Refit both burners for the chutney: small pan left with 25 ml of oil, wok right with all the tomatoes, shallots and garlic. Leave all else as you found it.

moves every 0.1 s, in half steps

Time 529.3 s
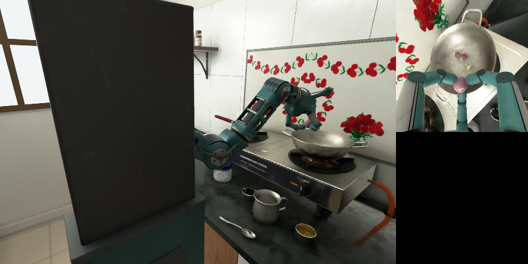C518 R606551429556580523440558445020t500481635i515508636m484509636e517559391

Ri500497499m504495497
R514504505499502504500i500496499m504495497
R537512515498504509500i500496499m504495497
R556526524497506513500i500496499m504495497
R566542530496506516500t500504498i499496499m505494497
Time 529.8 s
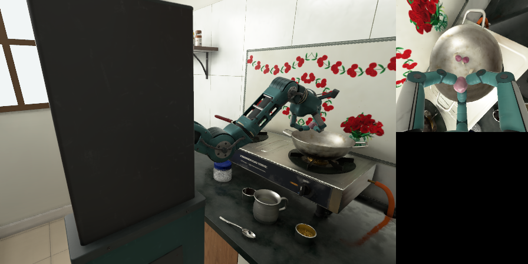C518 R613554431551583520435553446020t500481635i515509636m484509636e520552393

R561558527497506513500t500505497i498495498m506494496
R542570518i497495497m506493495
R523572510i498495497m506493495
R514558507i498495498m506493495
R509540504t500504498i499496499m505494496
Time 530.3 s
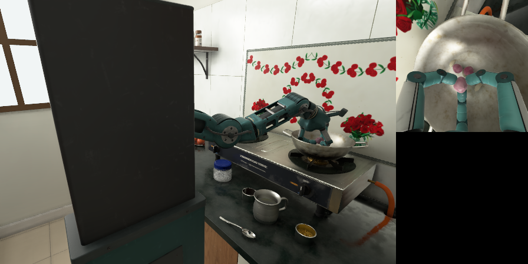C518 R624571436546587518431548447019t500481635i514508635m484509636e523544395

R507524502i500497499m504495497
R504514501i500497499m504495497
R500506500i500497499m504495497
Ri500496499m504495497
Ri500496499m504495497
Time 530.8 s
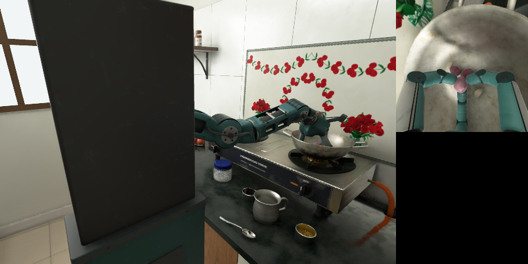C518 R624575436547586518431549447020t500481635i515509636m484509636e523544395

Ri500496499m504495497
Rt500502499i500498499m502497498
R500498500t500501500i500499500m501500500
R500496500t500499500i501500500m499500500
R500494500t500498500i502501500m499501500
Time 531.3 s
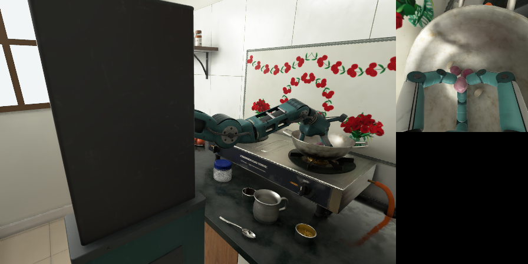C518 R625574436547586518431549447021t500480636i515509636m483510636e523544395

R496486499t500498500i502501500m498501500
R491464496t500497500i503502500
R481442491t500495500i505503500m496502500
R471422483498500501500t500496501
R458414474i504502501
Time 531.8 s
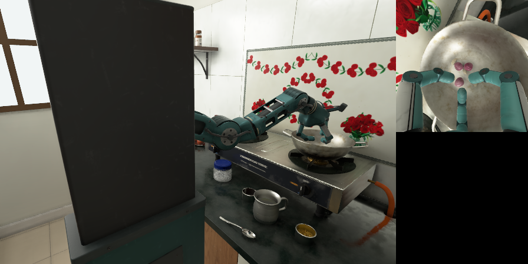C518 R621563434547586518431549446031t500475636i520512636m479512636e523546395

R447418465498500501500
R437428457498500501500
R434434454496500501500
R431438450496500501500
R430438449
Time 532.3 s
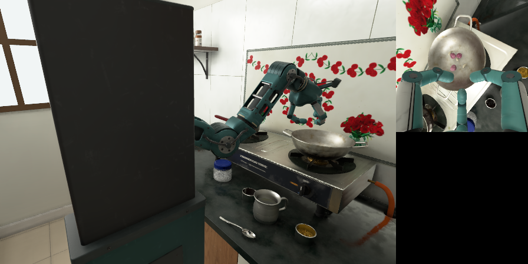C518 R604543423548586516431548446034t500474636i522513637m478513636e522550391

R430440449496500501500
R430440449
R430438449496498501500
R428438449
R435442451496500501500
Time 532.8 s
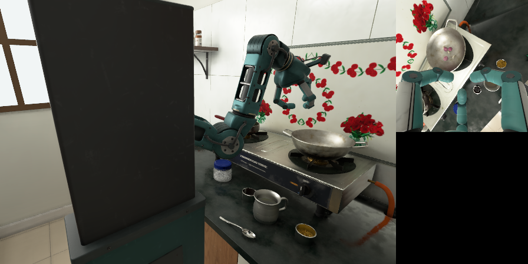C518 R585527409549586514432548444034t500474637i522513637m478513636e524548386

R446454461
R464466475
R484484488
R497496497
hold
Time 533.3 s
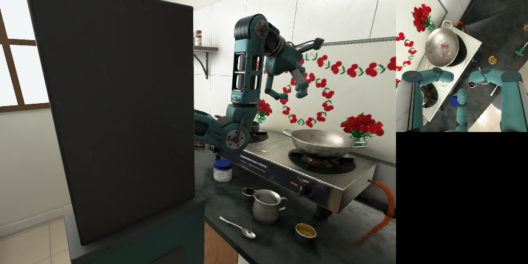C518 R577519403549586513432547444034t500474636i522513637m478513636e527543384

hold
hold
hold
B502500500
B507500500
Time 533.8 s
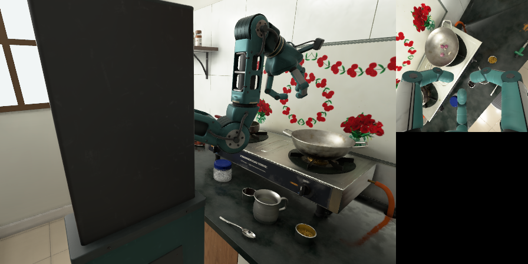C518 R577519403548586513432547444034t500474637i522513637m478513636e527543384

B512500500
B518500500
B523500500
B528500500
B533500500
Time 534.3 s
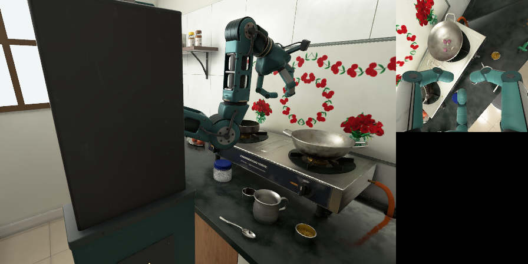C518 R571519411548586513432547444034t500474636i522513637m478513636e521543392

B538500500
B542500500
B547500500
B551500500
B554500500
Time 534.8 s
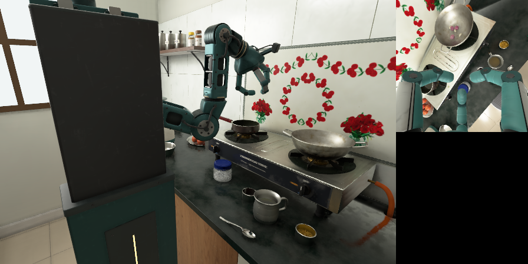C518 R557519430548586513432547444034t500474636i522513637m478513636e507543411

B558500500
B561500500
B565500500
B567500500
B569500500
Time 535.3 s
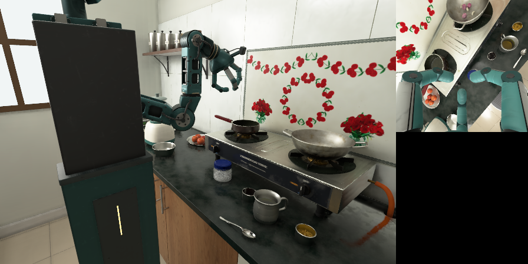C518 R538519458548586513432547444034t500474637i522513637m478513636e487543438

B572500500
B573500500
B574500500
B575500500
B576500500
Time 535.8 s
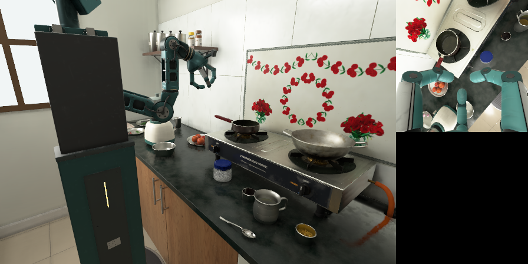C518 R514519489548586513432547444034t500474637i522513637m478513636e464543470

B576500500
B575500501
B574500501
B573500500
B572500500
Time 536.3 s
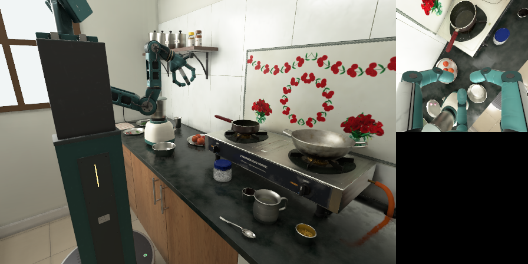C518 R490519522548586513432547444034t500474636i522513637m478513636e440543503

B570500500
B568500500
B566500500
B562500500
B559500500
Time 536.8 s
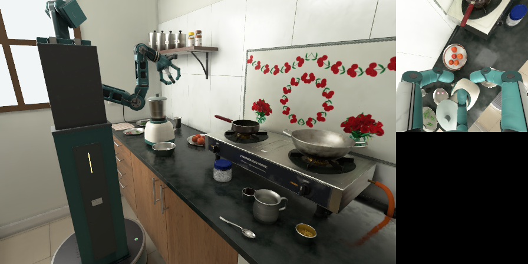C518 R469519552549586513432547444034t500474637i522513637m478513636e419543532

B556500500
B552500500
B548500500
B544500500
B539500500
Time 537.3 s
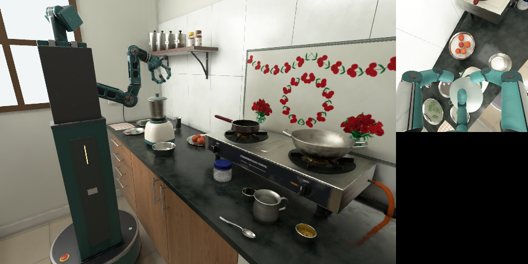C518 R453519574549586513432547444034t500474636i522513637m478513636e402543554

B534500500
B529500500
B525500500
B519500500
B514500500
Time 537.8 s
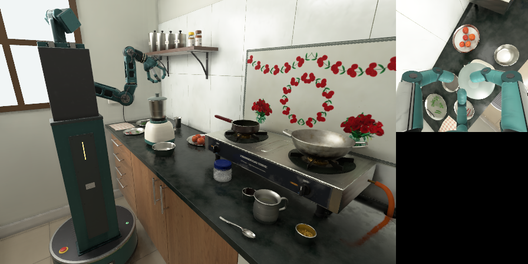C518 R444519586549586513432547444034t500474637i522513637m478513636e394543566

B509500500
hold
hold
hold
R502500522501498502500
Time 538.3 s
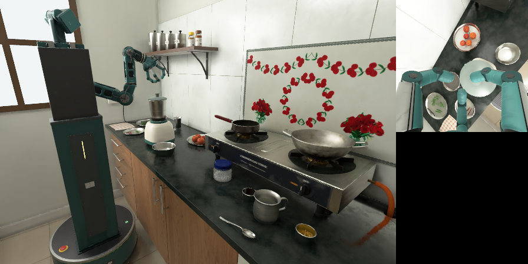C518 R443519587548586513432547444034t500474636i522513637m478513636e392543568

R502500553
R504502582499496504500
R506506598499494504500
R509518601500494506500
R507532595500494506500
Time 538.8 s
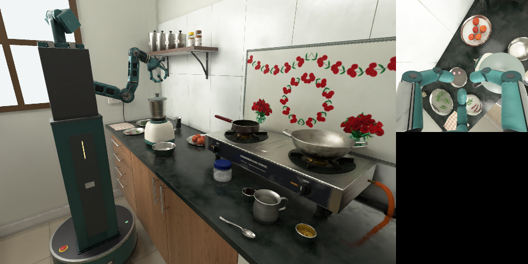C518 R444521608544589515432543441034t500474636i522513637m478513636e389541582

R506548590500492506500
R504562582499492504500
R504576569499492504500
R505586557500492506500
R504592545502494506500
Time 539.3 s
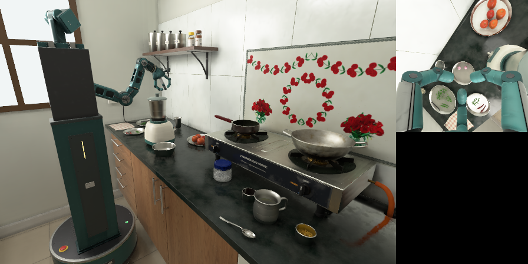C518 R445539629537591516434538435034t500474637i522513637m478513636e382549591

R502596539502496506500
R502598537502494506500
R502598537500494506500
R502598539499494504500
R502598539501494504500
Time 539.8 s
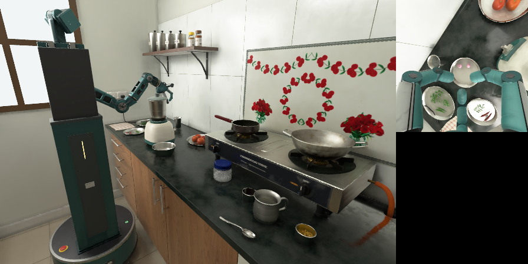C518 R446566639531593518435534432034t500474636i522513637m478513636e374561591

R502598537502494506500
R504596536502494506500
R504596536499494504500
R502596537499494504500
R501588535501494504500
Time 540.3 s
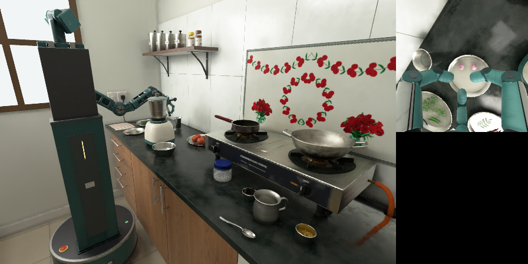C518 R447592649524595519437530428034t500474637i522513637m478513636e370565591

R502578531501496504500
R502558522501496504500
R502542516
R501526510
R500514506
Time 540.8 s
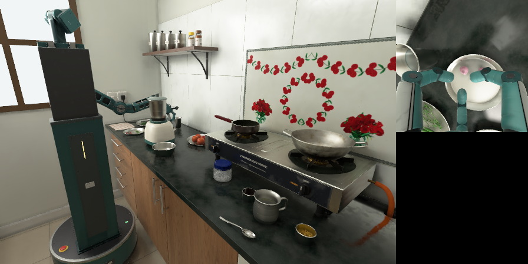C518 R447607655521596520438529427034t500474637i522513637m478513636e370564593

R501504502
hold
R500500500
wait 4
R499500502
hold
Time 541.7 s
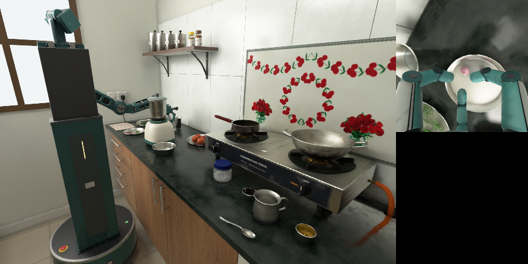C518 R447608656521596520439529427034t500474636i522513637m478513636e370563593

hold
hold
R502518501
R503540503
R504550505
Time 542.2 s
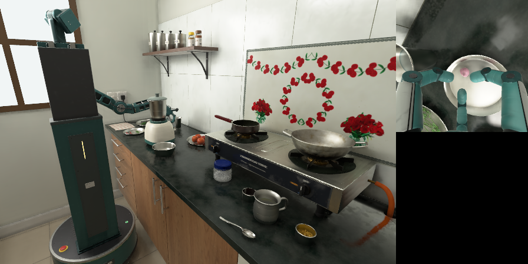C518 R447612656521596520438529427034t500474636i522513637m478513636e370563594

R504550507
R504544505
R503534503
R502520501
R500512500
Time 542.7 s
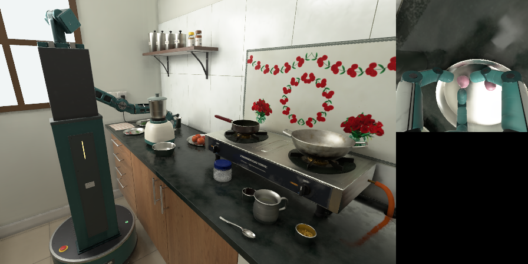C518 R448622658521596520439529427034t500474636i522513637m478513636e372559596

R500506500
hold
hold
R500504500t500504500i497499500m502499500
Rt500506500i496497500m504498500
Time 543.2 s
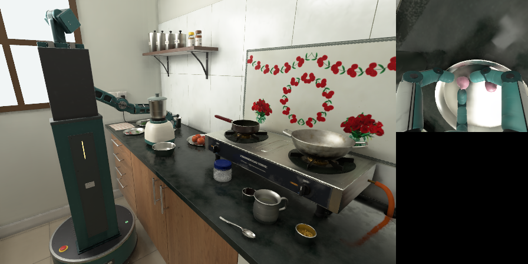C518 R448623658521596520439529427031t500476636i521512637m479512636e373558596

R500504500
Rt500504500i495497500m503498501
R500504500t500503500i495497500m503498501
Rt500503500m503498501
R500504500t500499500i498499499m501500500
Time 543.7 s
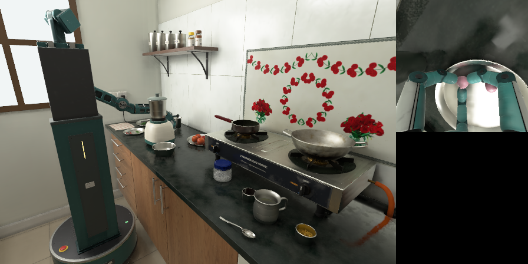C518 R448623658522596520439529427021t500482637i517510638m483510636e373558596

Rt500501498i496498496m503498498
Rt500503496i493496494m506497495
Rt500505497i492495495m507496496
R500498500t500504498
R498480499i493496496
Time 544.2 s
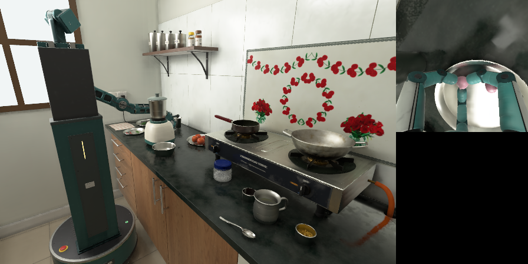C518 R448623658521596520439529427020t500482636i516509636m484509635e373558596

R495458495
R494442493
R494440491
R496460495
hold
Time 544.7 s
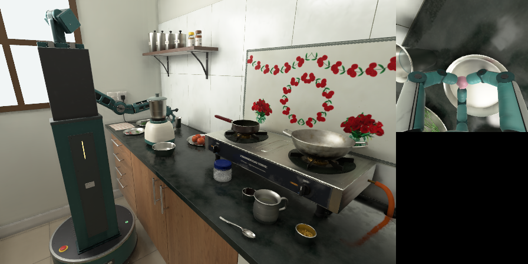C518 R447611656522596520439529427020t500482636i516509636m484509635e370563594

hold
hold
R496478493
R489452484501500496500
R487428475502502493500
